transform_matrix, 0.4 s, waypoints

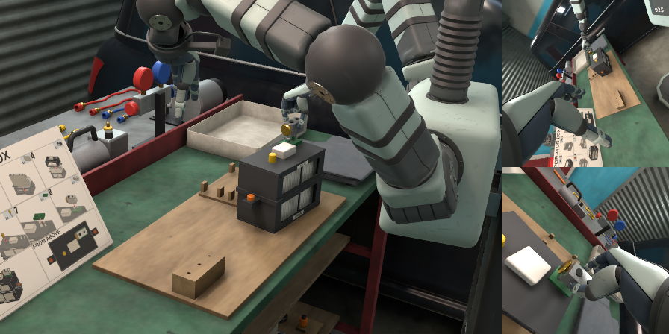R 413 -475 234, 0 -1 -100, 94 -35 1, 14, tips 13 21 104, 13 56 105, 6 38 53, -8 36 47. L 443 200 492, 0 -1 -100, -17 98 -1, 81, tips 13 10 103, 18 -89 104, 3 -89 105, -11 -90 102. Camera 63 1171 859, 24 -88 -41, -96 -29 6
right matrix: 0.345 0.939 0.004 0.413 0.939 -0.345 -0.006 -0.475 -0.004 0.006 -1.000 0.234; gripper: 0.014; thumb: 0.013 0.021 0.104; index: 0.013 0.056 0.105; middle: 0.006 0.038 0.053; ring: -0.008 0.036 0.047
left matrix: -0.985 -0.174 -0.002 0.443 -0.174 0.985 -0.009 0.200 0.004 -0.009 -1.000 0.492; gripper: 0.081; thumb: 0.013 0.010 0.103; index: 0.018 -0.089 0.104; middle: 0.003 -0.089 0.105; ring: -0.011 -0.090 0.102

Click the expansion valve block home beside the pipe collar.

right matrix: 0.344 0.939 0.004 0.414 0.939 -0.344 -0.006 -0.474 -0.004 0.006 -1.000 0.233; gripper: 0.000; thumb: 0.014 0.035 0.101; index: 0.015 0.043 0.102; middle: 0.006 0.038 0.052; ring: -0.008 0.035 0.048
left matrix: -0.985 -0.174 -0.002 0.443 -0.174 0.985 -0.010 0.199 0.004 -0.009 -1.000 0.492
